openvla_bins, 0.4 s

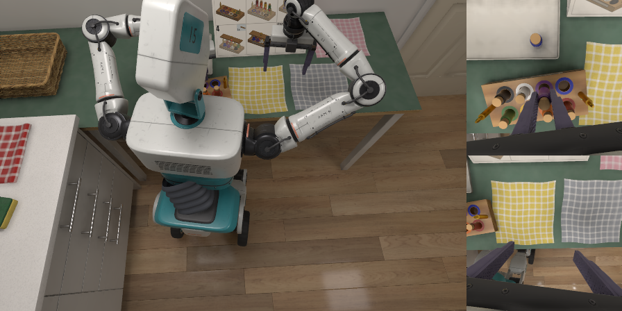R 185 -313 992, 2 40 92, 99 10 -6, 128. L -131 -325 1145, 1 41 91, 98 -18 6, 25. Base. Camera 1002, -2 -40 -92

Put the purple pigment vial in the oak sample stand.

128 128 128 128 128 128 255 128 131 135 128 128 128 35 128 128 128
